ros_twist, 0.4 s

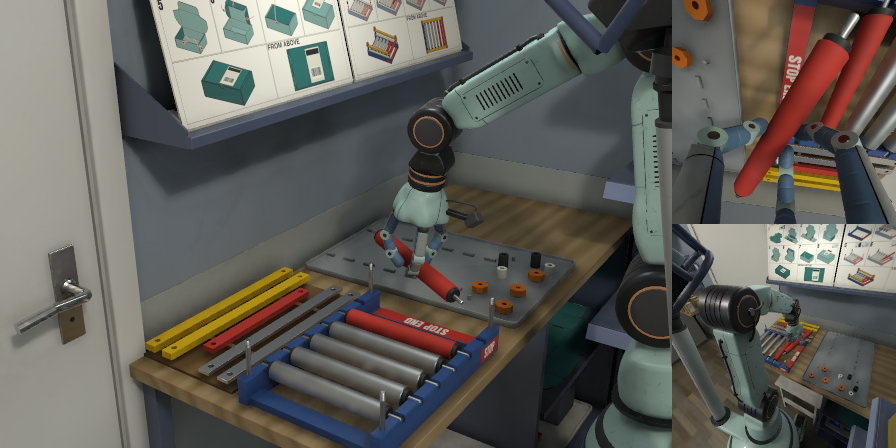R 357 -29 976, 16 -6 -99, 52 85 3, 29, tips 0 -29 147, 15 12 144, -15 12 144. Base. Camera -49 1118 1527, 40 -84 -37, -90 -43 -1

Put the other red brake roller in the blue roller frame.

twist: {linear: {x: -0.055, y: 0.103, z: -0.094}, angular: {x: 0.03, y: 0.30, z: 0.70}}
gripper: {position: 0.014}
thumb: {thumb_x: 0.000, thumb_y: 0.000, thumb_z: 0.000}
index: {index_x: 0.000, index_y: 0.000, index_z: 0.000}
middle: {middle_x: 0.000, middle_y: 0.000, middle_z: 0.000}
cmd_vel: {linear: {x: 0.000, y: 0.000}, angular: {z: 0.000}}
